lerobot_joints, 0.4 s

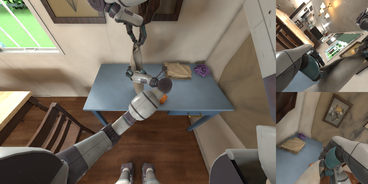R joints 127 4 -118 82 105 -115 163, 663 1 1300, 11 -19 -98, -14 -98 17, 0, tips 17 46 154, 29 65 155, 6 68 155. L joints 31 -2 -49 101 -81 -114 143, 621 36 1141, 91 40 -11, 39 -92 -7, 18, tips 22 -38 153, 30 -76 155, 6 -76 154. Torso joints 570. Base. Head 0 52. Camera 99 0 1543, 61 0 -79, 0 -100 0
{"right_j1.pos": 126.7, "right_j2.pos": 4.3, "right_j3.pos": -118.3, "right_j4.pos": 82.4, "right_j5.pos": 104.5, "right_j6.pos": -115.0, "right_j7.pos": 163.3, "right_grip.pos": 0, "right_thumb_x.pos": 17.2, "right_thumb_y.pos": 46.1, "right_thumb_z.pos": 153.7, "right_index_x.pos": 29.4, "right_index_y.pos": 64.9, "right_index_z.pos": 154.8, "right_middle_x.pos": 6.0, "right_middle_y.pos": 67.5, "right_middle_z.pos": 154.6, "left_j1.pos": 31.2, "left_j2.pos": -1.5, "left_j3.pos": -48.9, "left_j4.pos": 101.4, "left_j5.pos": -80.9, "left_j6.pos": -114.3, "left_j7.pos": 143.3, "left_grip.pos": 15, "left_thumb_x.pos": 21.8, "left_thumb_y.pos": -38.1, "left_thumb_z.pos": 153.2, "left_index_x.pos": 29.9, "left_index_y.pos": -76.5, "left_index_z.pos": 154.5, "left_middle_x.pos": 6.1, "left_middle_y.pos": -76.5, "left_middle_z.pos": 154.5, "t1.pos": 570.3, "forward.pos": 0.0, "left.pos": 0.0, "turn_left.pos": 0.0, "pan.pos": 0.1, "tilt.pos": 52.1}

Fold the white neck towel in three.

{"right_j1.pos": 126.8, "right_j2.pos": 4.3, "right_j3.pos": -118.3, "right_j4.pos": 82.5, "right_j5.pos": 104.5, "right_j6.pos": -115.0, "right_j7.pos": 163.3, "right_grip.pos": 0, "right_thumb_x.pos": 23.6, "right_thumb_y.pos": 66.3, "right_thumb_z.pos": 147.2, "right_index_x.pos": 29.1, "right_index_y.pos": 52.3, "right_index_z.pos": 149.7, "right_middle_x.pos": 6.3, "right_middle_y.pos": 61.8, "right_middle_z.pos": 152.0, "left_j1.pos": 31.3, "left_j2.pos": -1.7, "left_j3.pos": -48.9, "left_j4.pos": 101.2, "left_j5.pos": -80.9, "left_j6.pos": -114.3, "left_j7.pos": 143.3, "left_grip.pos": 3, "left_thumb_x.pos": 20.9, "left_thumb_y.pos": -45.0, "left_thumb_z.pos": 153.2, "left_index_x.pos": 29.9, "left_index_y.pos": -68.1, "left_index_z.pos": 154.7, "left_middle_x.pos": 6.1, "left_middle_y.pos": -67.9, "left_middle_z.pos": 154.6, "t1.pos": 570.2, "forward.pos": -0.1, "left.pos": 0.0, "turn_left.pos": 0.0, "pan.pos": 0.2, "tilt.pos": 52.1}
